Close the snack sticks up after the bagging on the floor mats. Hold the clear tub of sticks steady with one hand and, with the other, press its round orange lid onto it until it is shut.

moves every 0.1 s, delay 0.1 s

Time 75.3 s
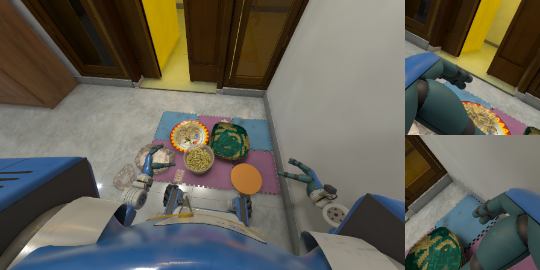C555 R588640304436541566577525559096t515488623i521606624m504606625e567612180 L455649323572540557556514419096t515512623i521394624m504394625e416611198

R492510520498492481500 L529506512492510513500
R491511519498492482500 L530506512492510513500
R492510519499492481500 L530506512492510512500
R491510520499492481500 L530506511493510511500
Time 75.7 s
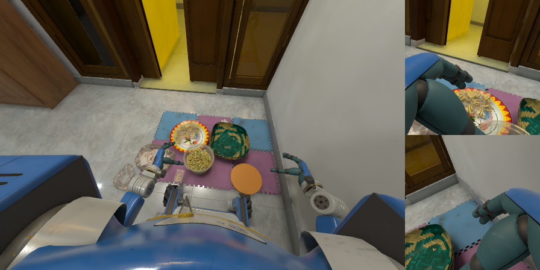C555 R585645311442558557574508567096t515488623i521606624m504606625e569616187 L466652327570559541542513410096t515512623i521394624m504394625e417615206

R491510520499491482500 L530507512493509510500
R491511519498491482500 L531507512493508510500
R491511519499491482500 L531507512494508510500
R491511520499491482500 L531507511494508509500
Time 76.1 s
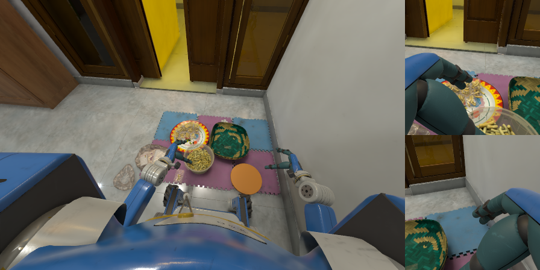C555 R582650319452572550565491575096t515488623i521606624m504606625e571619194 L478656331565571527529509405096t515512623i521394624m504394625e420621217

R491511520500490482500 L532507512495507508500
R490511520499490482500 L532507512495507507500e514510532
R490512520500490482500 L532508512495507507500e508508536
R490511521500490482500 L532508511495506507500e503505539
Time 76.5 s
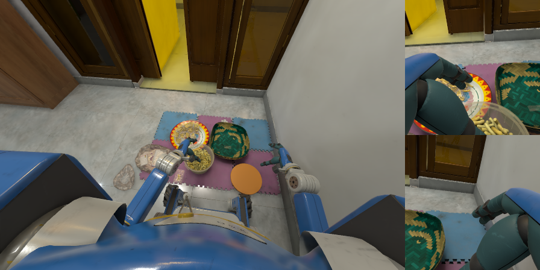C555 R578656326465583544551478583096t515488623i521606624m504606625e573621201 L491660335559580515519505402096t515512623i521394624m504394625e425626229

R490512520501490483500 L532508511496505506500e502503540
R490512520501490483500 L532508512497505505500e504502540
R490513520501490483500 L532508512497505504500e505501540
R490512520501490482500 L533508511498504503500e508499539
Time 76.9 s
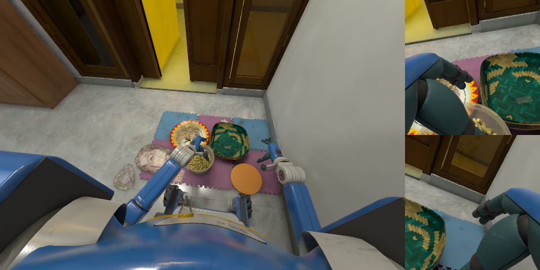C555 R575661334480589541532467589096t515488623i521606624m504606625e575623209 L503664339553585507511501401096t515512623i521394624m504394625e427627244

R490512520502490483500 L533508511498504502500e508497538
R490511519502490484500 L531508510499503501500e510496535
R492509516502491486500 L525506509499502501500e510496528
R494506511501494490500 L518504506e508497519
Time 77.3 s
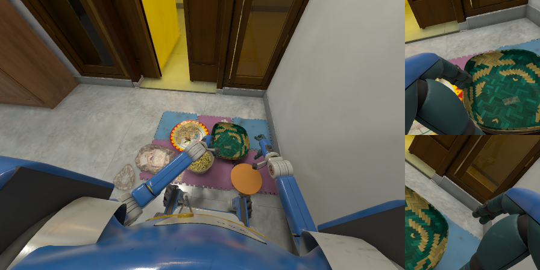C555 R572667342495591541511460591096t515488623i521606624m504606625e576624217 L516668343550586502507499400096t515512623i521394624m504394625e430627259

R497503506501497495500 L510501503500501500500e504498511
hold
hold
hold
